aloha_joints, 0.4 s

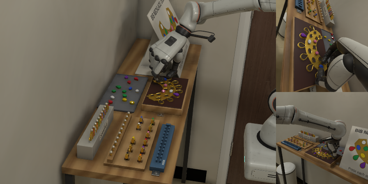R joints 24 -3 115 22 68 -119, 531 -78 885, 13 -11 -99, 59 81 -1, 6, tips 24 46 155, 25 86 156, 9 60 102, -14 56 90, -31 56 80. Torso joints 319. Base. Camera 338 1573 1685, 16 -87 -46, -98 -19 4
[0.426, -0.060, 2.012, 0.381, 1.192, -2.085, 0.04, 0.024, 0.046, 0.155, 0.025, 0.086, 0.156, 0.009, 0.060, 0.102, -0.014, 0.056, 0.090, -0.031, 0.056, 0.080, 0.319, 0.000, 0.000, 0.000]

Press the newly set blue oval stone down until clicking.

[0.454, -0.014, 1.954, 0.400, 1.308, -2.112, 0.05, 0.024, 0.046, 0.155, 0.025, 0.086, 0.157, 0.008, 0.062, 0.106, -0.014, 0.058, 0.093, -0.030, 0.056, 0.083, 0.319, 0.000, 0.000, 0.000]
